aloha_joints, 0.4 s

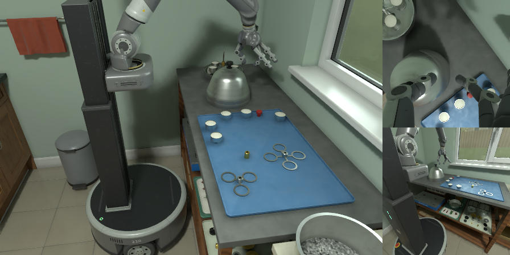R joints 5 30 13 99 -7 48 32, 663 102 1007, 17 19 -97, 74 -67 0, 41, tips 0 -33 176, 30 124 157, 0 31 178, -30 125 157. Torso joints 780. Base. Camera 178 -1257 1508, 11 84 -54, 99 -14 -2
[0.089, 0.518, 0.229, 1.723, -0.129, 0.836, 0.551, 0.27, 0.000, -0.033, 0.176, 0.030, 0.124, 0.157, 0.000, 0.031, 0.178, -0.030, 0.125, 0.157, 0.780, 0.000, 0.000, 0.000]

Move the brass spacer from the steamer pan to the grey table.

[-0.142, 0.536, 0.182, 1.640, -0.219, 0.911, 0.779, 0.27, 0.000, -0.034, 0.176, 0.030, 0.124, 0.157, 0.000, 0.031, 0.178, -0.030, 0.126, 0.156, 0.779, 0.000, 0.000, 0.000]
